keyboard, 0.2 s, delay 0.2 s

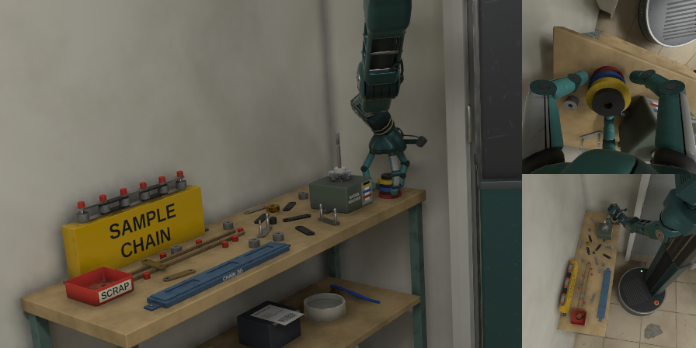R 297 541 2030, -1 100 0, -78 -1 -62, 71, tips 0 -44 152, 38 22 153, -38 22 152. Base. Camera 571, -2 23 97, 100 8 0

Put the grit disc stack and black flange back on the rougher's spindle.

> f3
